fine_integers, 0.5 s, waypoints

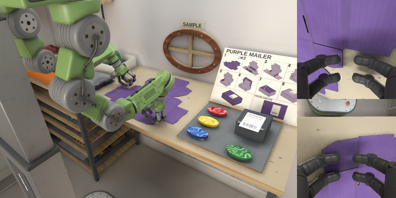R 418 -130 11, 1 37 -93, 1 93 37, 20, tips 19 -18 131, 18 18 130, -18 18 130, -18 -20 132. L 625 203 17, 27 -33 -90, 1 94 -34, 21, tips 18 19 131, 18 -18 130, -18 -18 130, -18 18 131. Base. Camera -288 -741 682, 65 56 -51, 62 -78 -7
41763,-12983,1106,214,30756,5897,1977,1893,-1779,13067,1842,1798,13031,-1842,1798,13031,-1842,-1956,13202,62550,20341,1725,-480,28269,-5035,2133,1788,1923,13097,1842,-1810,13028,-1842,-1809,13028,-1842,1841,13082,0,0,0

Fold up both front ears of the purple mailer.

41166,-14580,3224,329,30988,4651,1967,1896,-1750,13072,1842,1806,13010,-1842,1806,13010,-1842,-1834,13065,53331,19481,4130,-11,29628,-4059,2050,1800,1807,13089,1842,-1832,13040,-1842,-1832,13040,-1842,1815,13069,-5,2,-2
